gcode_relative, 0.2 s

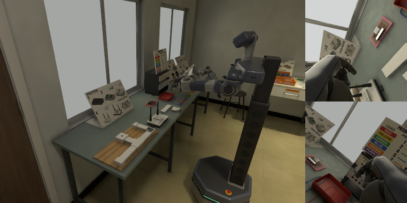R 548 -343 977, 44 29 -85, 79 31 52, 38, tips 15 11 124, 15 83 125, 6 44 74, -10 41 66, -22 39 60. L 534 -10 972, -3 54 -84, -100 -6 0, 44, tips 15 -6 125, 15 -87 125, 6 -43 74, -10 -40 66, -21 -39 60. Base. Camera 18 1396 1530, 43 -80 -41, -88 -48 3

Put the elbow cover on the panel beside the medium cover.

T1 G91 G1 X-0.1 Y-0.3 Z0.0 A0.0 B0.0 C0.0 S37.8
T2 G91 G1 X-1.0 Y0.1 Z-20.0 A0.0 B0.0 C0.0 S44.2
